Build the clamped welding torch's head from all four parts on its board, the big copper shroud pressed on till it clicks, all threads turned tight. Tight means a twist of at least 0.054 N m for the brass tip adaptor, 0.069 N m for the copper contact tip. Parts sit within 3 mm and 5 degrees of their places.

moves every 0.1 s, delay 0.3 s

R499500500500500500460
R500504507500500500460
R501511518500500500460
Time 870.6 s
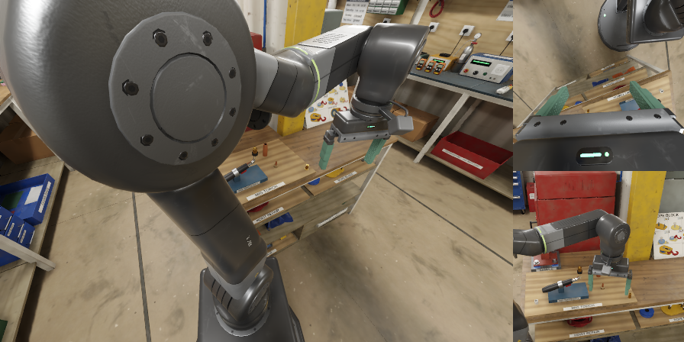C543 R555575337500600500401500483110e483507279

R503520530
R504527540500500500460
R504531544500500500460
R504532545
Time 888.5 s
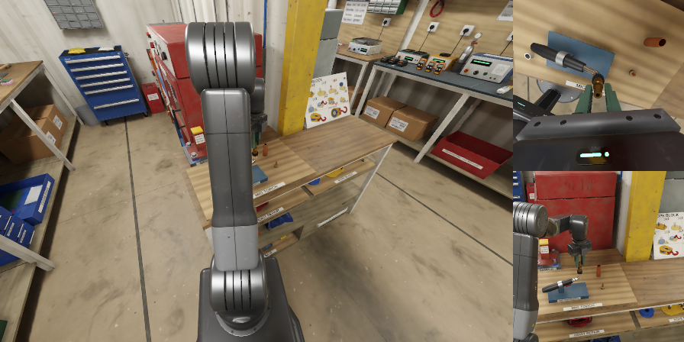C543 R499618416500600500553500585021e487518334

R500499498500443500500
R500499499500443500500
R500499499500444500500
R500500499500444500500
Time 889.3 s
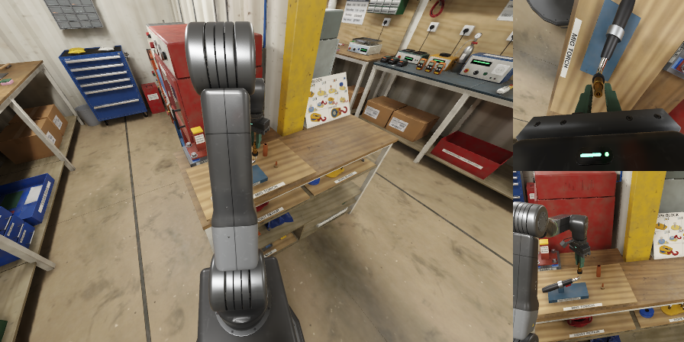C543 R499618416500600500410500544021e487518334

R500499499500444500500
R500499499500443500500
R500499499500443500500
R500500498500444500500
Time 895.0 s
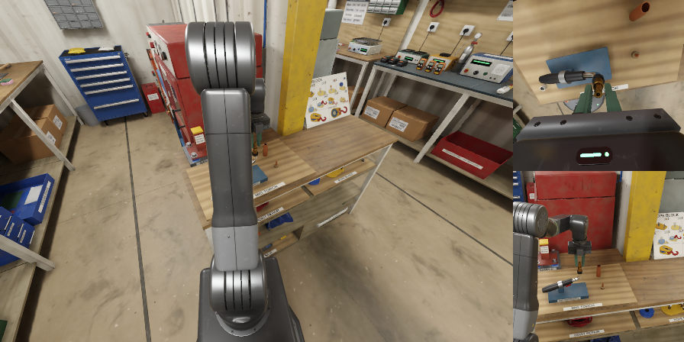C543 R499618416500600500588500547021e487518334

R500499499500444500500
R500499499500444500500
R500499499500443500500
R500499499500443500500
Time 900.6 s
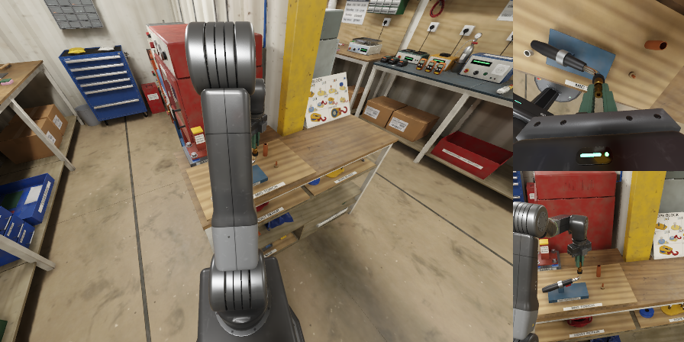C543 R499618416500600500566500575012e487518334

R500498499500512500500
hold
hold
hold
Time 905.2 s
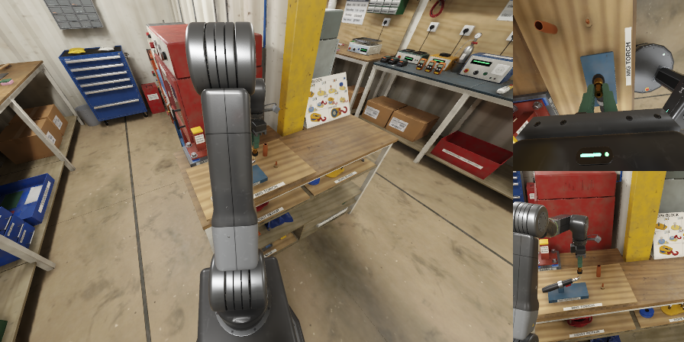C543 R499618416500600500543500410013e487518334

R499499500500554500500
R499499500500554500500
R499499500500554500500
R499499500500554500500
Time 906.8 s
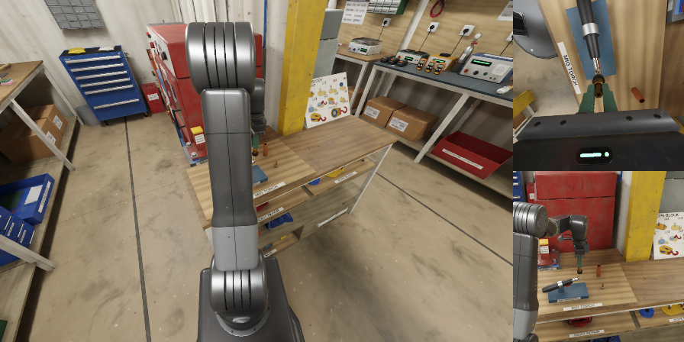C543 R499618416500600499472501596013e487518334

R501498499501554499500
R501498499501554500500
R501498499500554500500
R501498499500551499510
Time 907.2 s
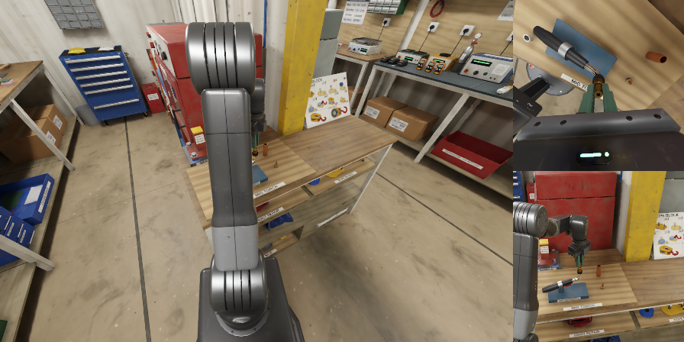C543 R499618416500600499541501591013e487518334

R501498499500532499508
R500498499500512500500
hold
hold
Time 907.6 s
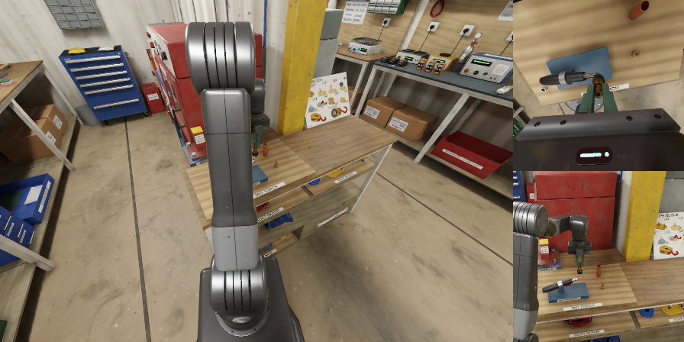C543 R499619416500600500593500536013e487518334

hold
hold
hold
R500499498500479500500
R500499498500457500500
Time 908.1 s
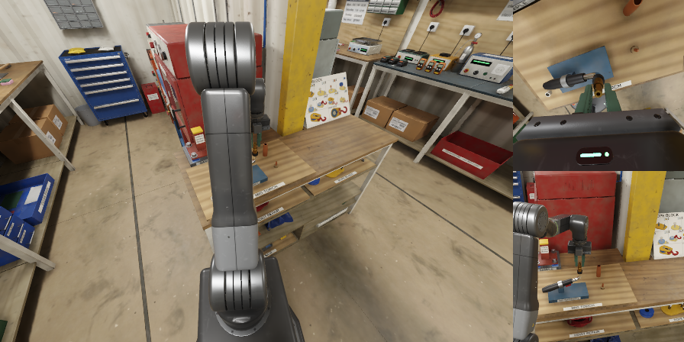C543 R499618416500600500597500526021e487518334

R500499499500449500500
R500500499500449500500
R500500499500449500500
R500499499500448500500
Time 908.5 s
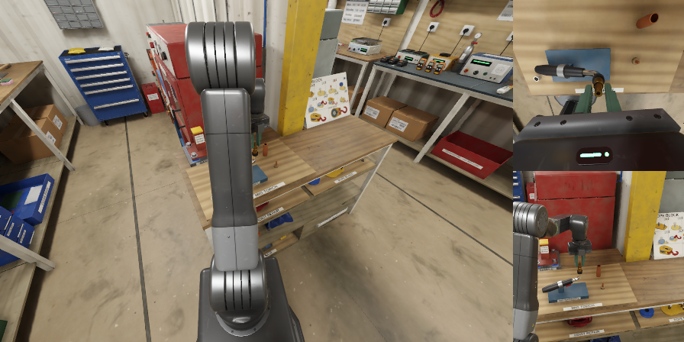C543 R499618416500600500579500561021e487518334

R500499499500448500500
R500499499500449500500
R500499499500449500500
R500499499500448500500
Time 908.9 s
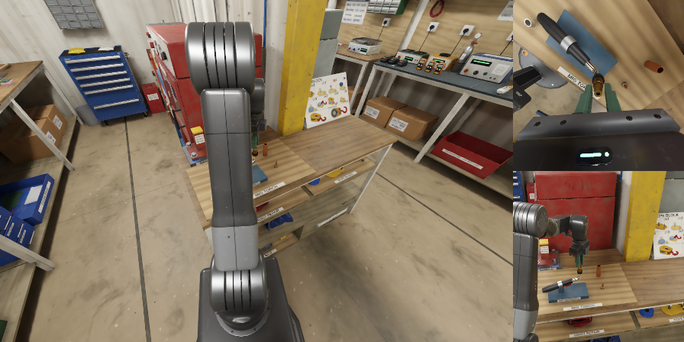C543 R499618416500600500515500599021e487518334

R500499499500448501500
R500499498500449501500
R500499498500449500500
R500499499500448500500
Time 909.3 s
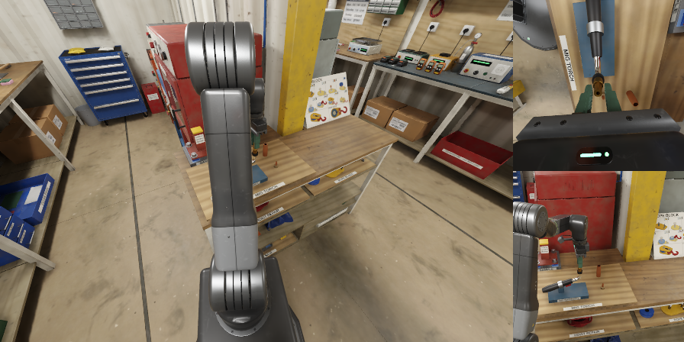C543 R499618416500600500442500582021e487518334

R500500499500448500500
R500500499500449500500
R500499499500449500500
R500499499500449500500
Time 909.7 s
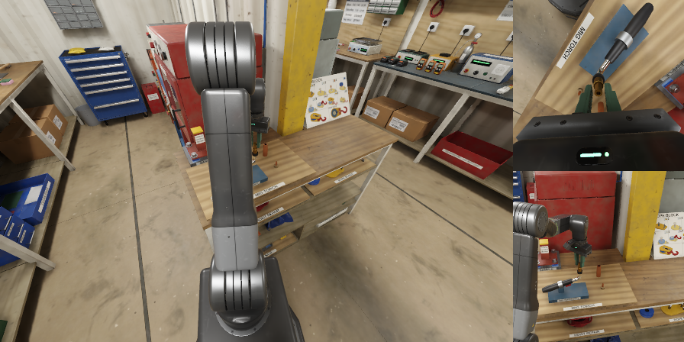C543 R499618416500600500402500519021e487518334

R500499499500448500500
R500499499500452500479
R500499498501473500500
R500499498501496500500
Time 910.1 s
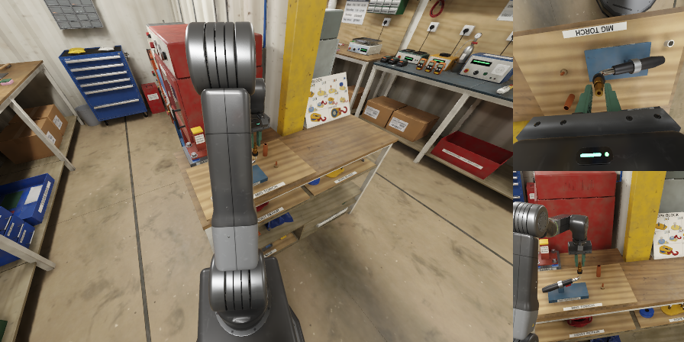C543 R499618416500600500416500446021e487518334

R500499499500513500500
R500499500500524500500
R500499500500537500500
R500499500500548500500
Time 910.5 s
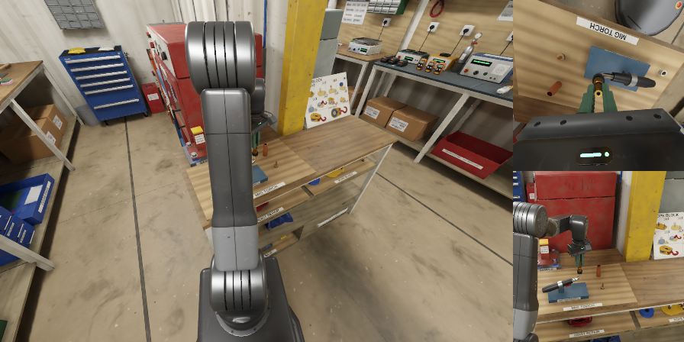C543 R499618416500600500435500424013e487518334

R500499499500553500500
R500499499500554500500
R500499499500554500500
R500499499500554499500
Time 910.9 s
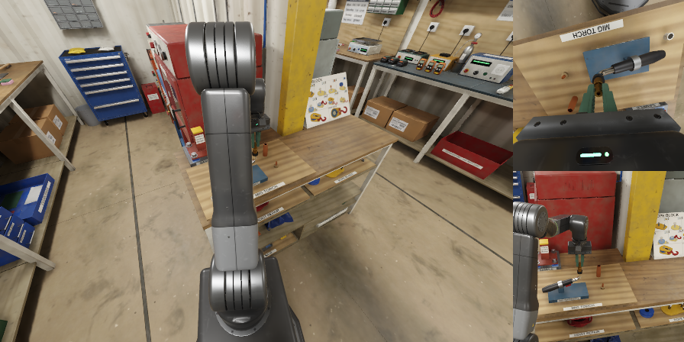C543 R499618416500600500404500472013e487518334

R500499499500554499500
R500499499500553500500
R500499499500553500500
R500499499500554500500
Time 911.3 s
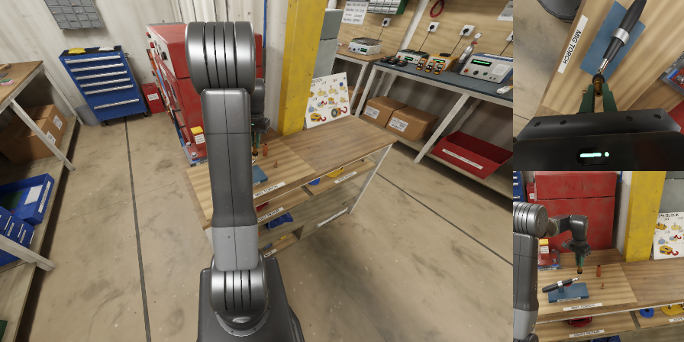C543 R499618416500600500413500550013e487518334

R500499499500554500500
R500499499500554500500
R500499499500554499500
R500499499500554499500
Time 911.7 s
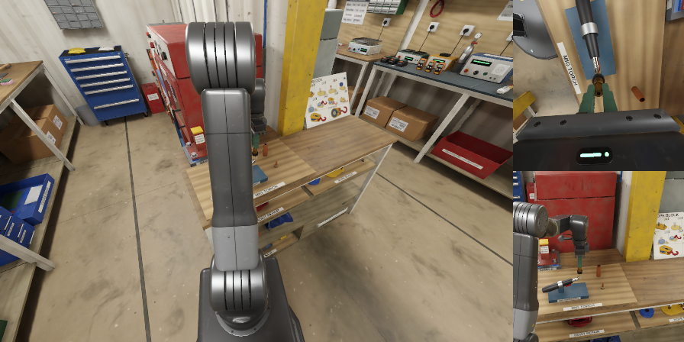C543 R499618416500600500474500596013e487518334

R499499500501554500500
R499499500501554500500
R500499500500554500500
R501499499500551500510
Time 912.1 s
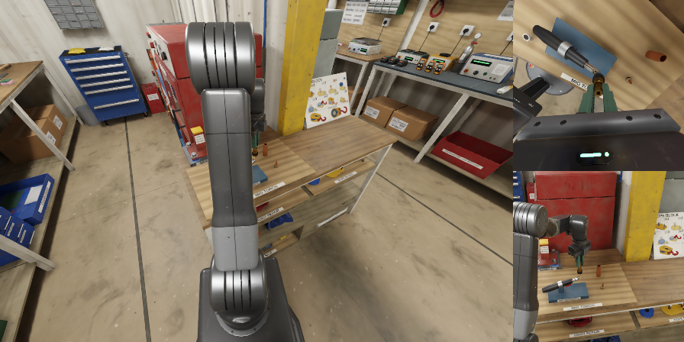C543 R499618416500600499541500591013e487518334

R501499498500533500508
R500499499500513500500
R500499499
hold
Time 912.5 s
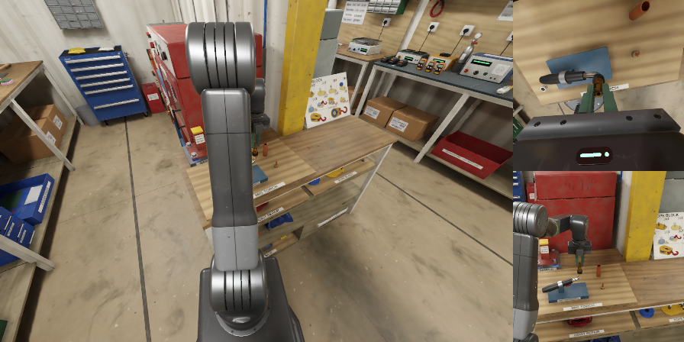C543 R499618416500600500595500531014e487518334

hold
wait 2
R500487499500500500516
R498474498500497500500
R491467491501480500500
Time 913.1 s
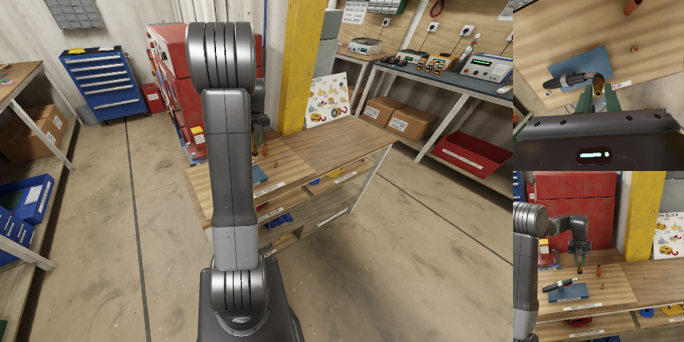C543 R499618416500600500597500526022e487518334

R481471483501462500500
R471490475500453500500
R465511471500452500500
R464524470500452500500
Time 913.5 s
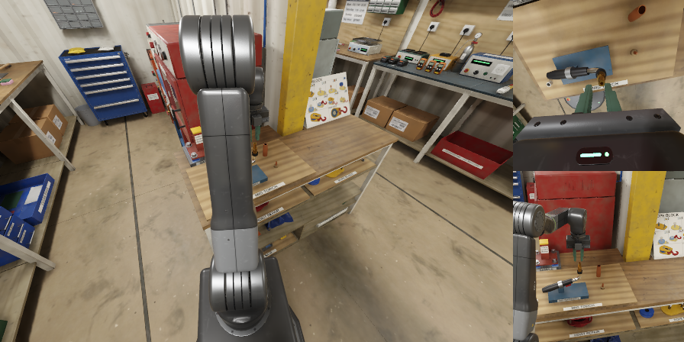C543 R496608414500600500590500544028e487516329

R466528470500451500500
R467531471499451500500
R468532473499452500500
R469534474500452501500
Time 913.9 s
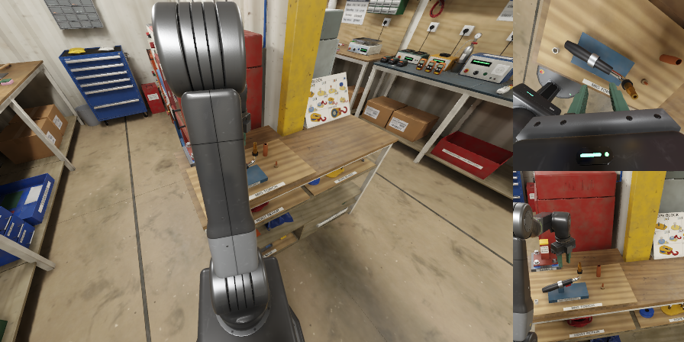C543 R482613402500600500538500592038e483513320

R470535474500452501500
R471536475500452500500
R472538476500452500500
R475540479500452501500
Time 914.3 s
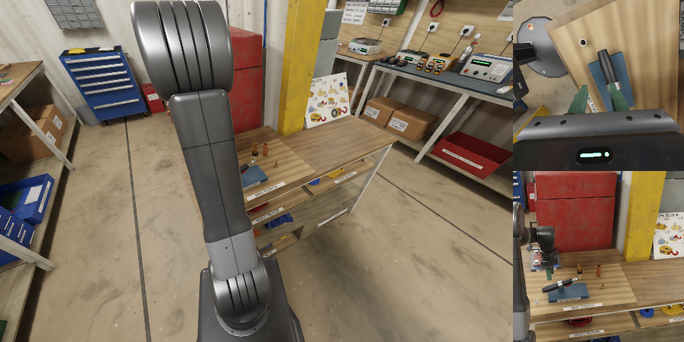C543 R468628391500600500468500595038e479513318

R479539482500452501500
R487533488500452500500
R493524493500455500500
R498514497499471501500
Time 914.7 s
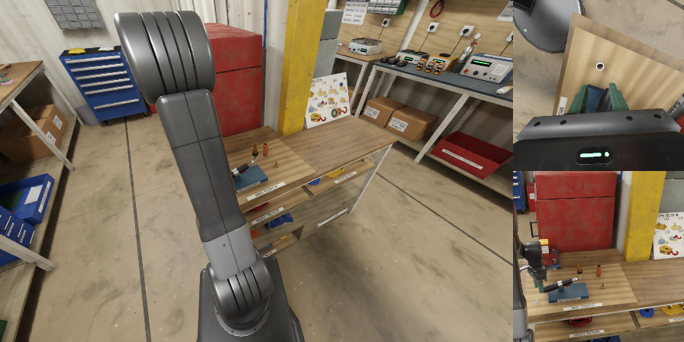C543 R457644382500600500413500550038e471515322

R500506499
R501501499500499500500
hold
R500499499
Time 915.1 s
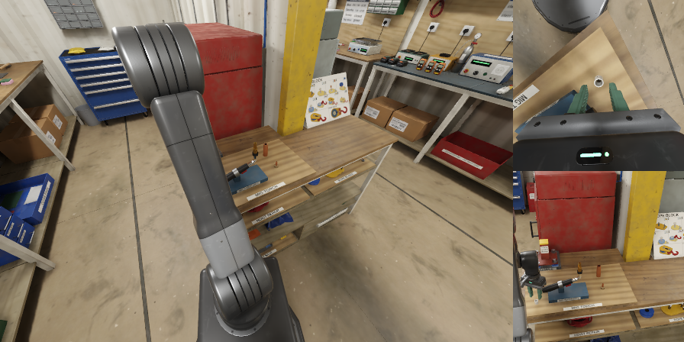C543 R454654379500600500400500501038e465519328

hold
hold
hold
R501500500
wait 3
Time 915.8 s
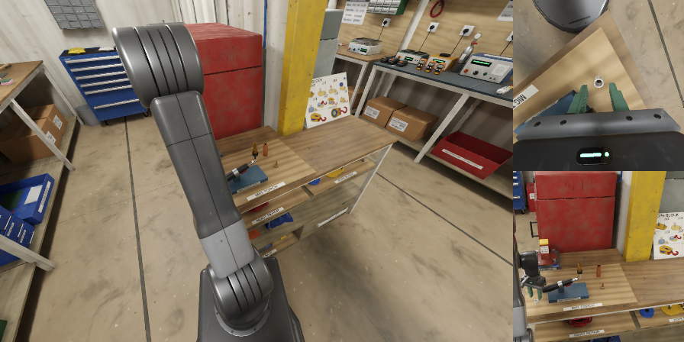C543 R454654379500600500400500500038e465519328

R500506499
R500514498
R500517498
R500515499
R500511499
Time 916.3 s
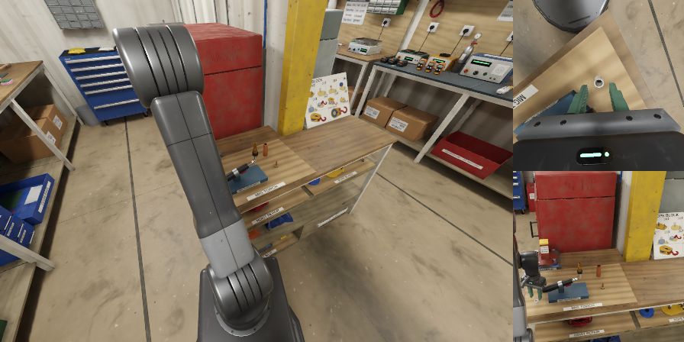C543 R454655379500600500400500500038e465519329

R501507499
hold
R501500499
R500500499500500500463
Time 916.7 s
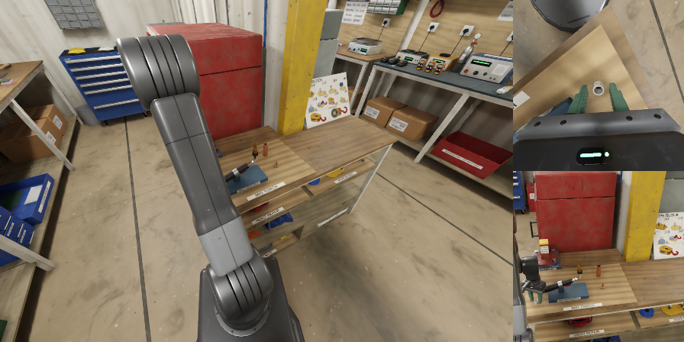C543 R454661379500600500400500500038e462523334

hold
hold
hold
hold
hold
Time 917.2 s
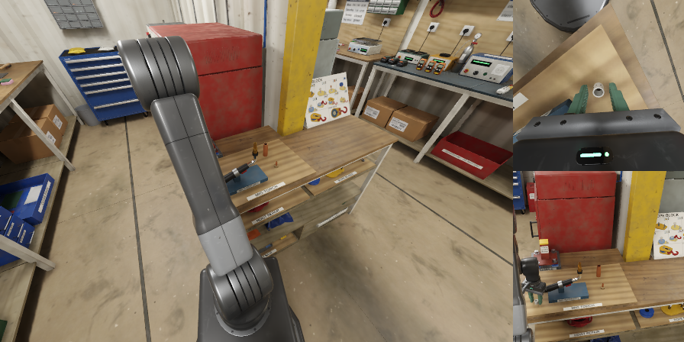C543 R454663379500600500400500500038e461523335

hold
hold
R501492500
R502483501
R506472504
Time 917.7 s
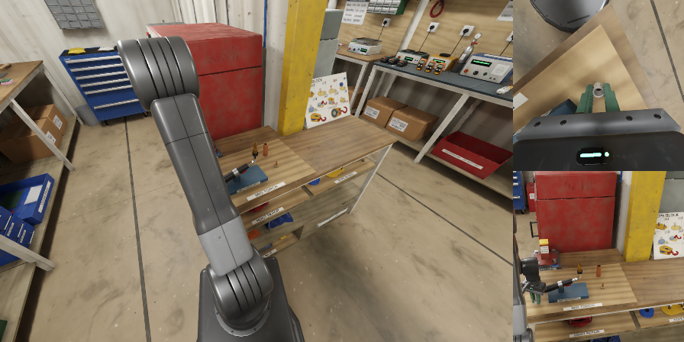C543 R454663379500600500400500500018e461523335

R511464507
R517457512
R521455516
R524456519
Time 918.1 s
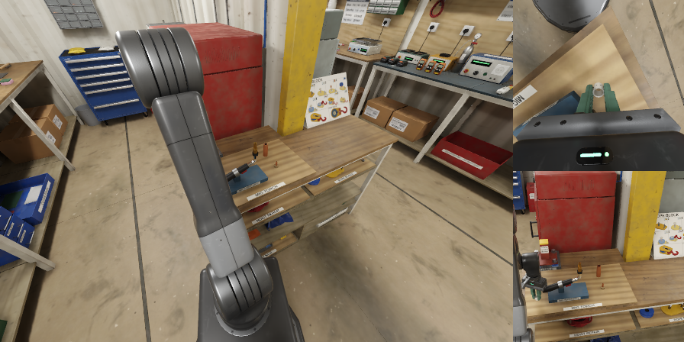C543 R455656380500600500400500500018e465520330

R526459521
R528461522
R529462523
R530464524
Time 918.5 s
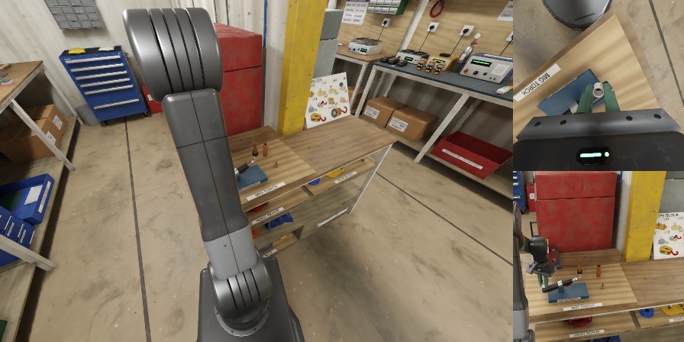C543 R464635388500600500400500500018e474514321

R532467526
R534470527
R535473528
R535478529
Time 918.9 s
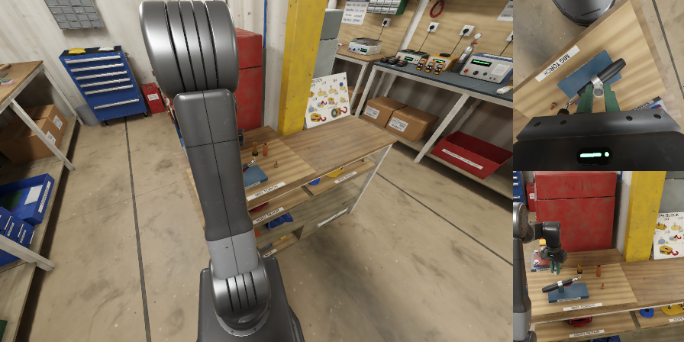C543 R477619398500600500400500500018e481513319

R535484528
R529491523
R520498516
R510502507
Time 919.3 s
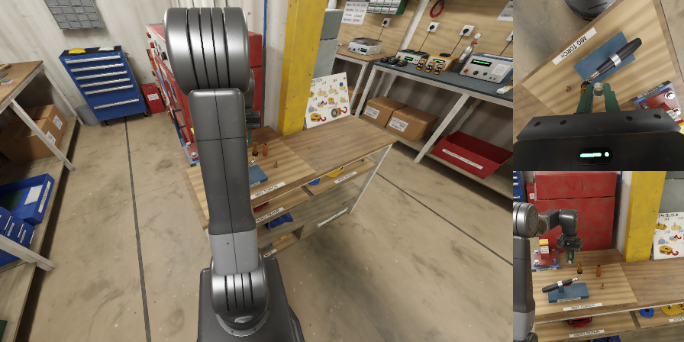C543 R490610409500600500400500500018e485514324

R503502501
R500501498
hold
hold
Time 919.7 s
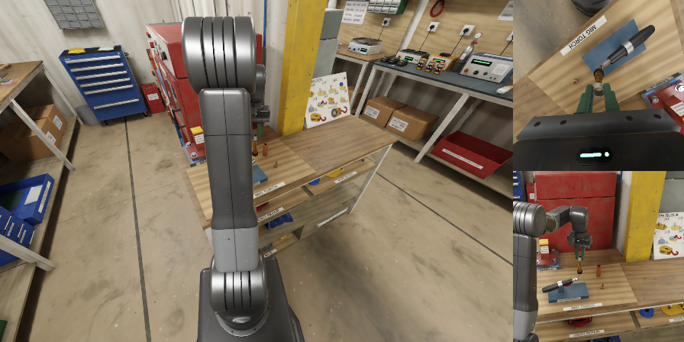C543 R499608416500600500400500500018e487517330

hold
hold
hold
R499499498
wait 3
